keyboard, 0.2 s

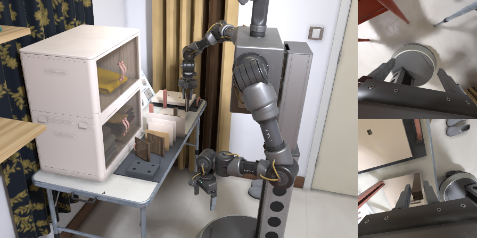R 67 883 2110, 0 100 1, 95 0 -30, 33. L 127 1015 1267, 0 100 1, -52 -1 86, 110. Base. Camera 1006, 1 44 90, 100 -2 0

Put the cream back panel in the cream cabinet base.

R> r17
